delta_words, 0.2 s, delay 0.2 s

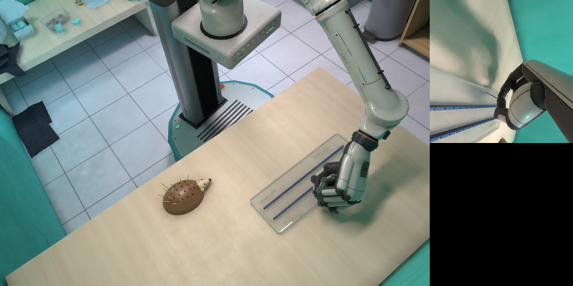R 169 916 409, -75 66 3, 11 17 -98, 0, tips 25 59 155, 28 73 156, 9 64 89, -15 61 80, -31 59 73. Base. Camera 954, -9 83 55, 99 11 0

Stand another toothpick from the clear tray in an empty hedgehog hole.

R left 4 down 1 away 5 open 1t500503498i500498498m500498505r500498504l501498504 B500500500
